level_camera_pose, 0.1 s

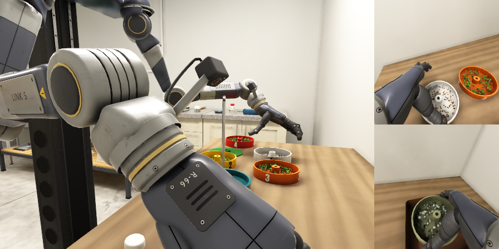R 74 173 172, 40 88 24, 51 0 -86, 96, tips 16 -26 116, 21 117 118, 4 116 120, -13 112 119, -28 107 100. L 313 187 802, -18 88 -43, -92 0 38, 96, tips 15 36 106, 21 -130 107, 4 -131 108, -12 -131 104, -31 -125 83. Base. Camera 268, 0 16 99, 100 1 0
R518543293540588524551500414096t500500500i500500500m500500500r500500500l500500500 L578547450482588457408500538096t500500500i500500500m500500500r500500500l500500500 B500500500

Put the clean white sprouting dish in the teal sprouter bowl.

R518545291541588523549500413096t498502501i499489504m501496501r501495502
